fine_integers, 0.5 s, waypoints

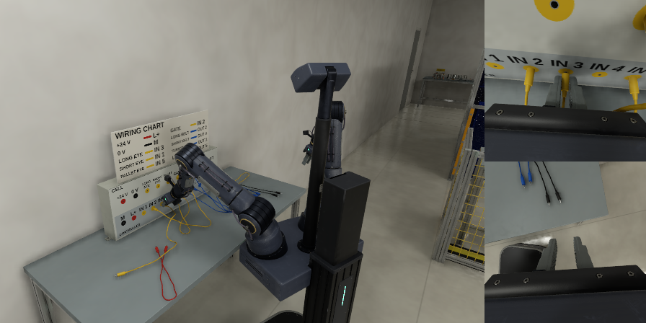R 405 -408 254, 37 8 -93, 20 -98 0, 26. L 665 335 85, 67 24 -70, 34 -94 0, 12. Base. Camera -727 824 890, 76 -53 -37, -57 -82 2
40496,-40774,25445,-30294,-3090,-5955,2617,66470,33467,8497,-27381,-4795,-11507,1160,0,0,0

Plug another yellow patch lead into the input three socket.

40537,-40767,25435,-30310,-3093,-5954,2617,67714,33930,8617,-27187,-4749,-11802,0,-11,-4,1
